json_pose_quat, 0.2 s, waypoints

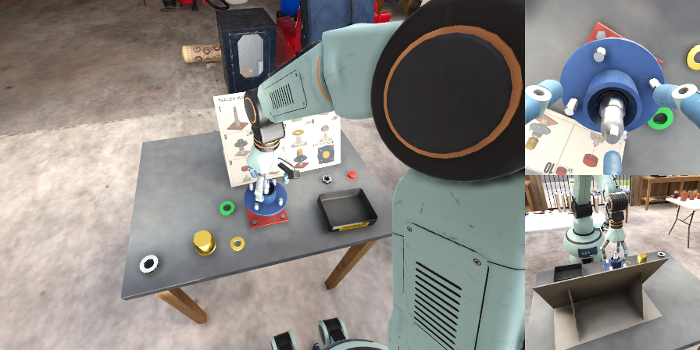R 433 93 137, 0 0 -100, 0 100 0, 84, tips 0 -56 147, 41 24 147, -41 23 147. Base. Camera 50 193 650, 62 -15 -77, -23 -97 0
{"arm": {"position": [0.433, 0.093, 0.137], "rotation": [0.001, -0.002, 1.000, 0.000], "gripper": 0.084, "thumb": [0.000, -0.056, 0.147], "index": [0.041, 0.024, 0.147], "middle": [-0.041, 0.023, 0.147]}, "base": [0.000, 0.000, 0.000]}

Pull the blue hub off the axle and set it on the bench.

{"arm": {"position": [0.433, 0.094, 0.120], "rotation": [0.002, -0.001, 1.000, 0.000], "gripper": 0.074, "thumb": [0.000, -0.047, 0.147], "index": [0.037, 0.021, 0.147], "middle": [-0.037, 0.021, 0.147]}}
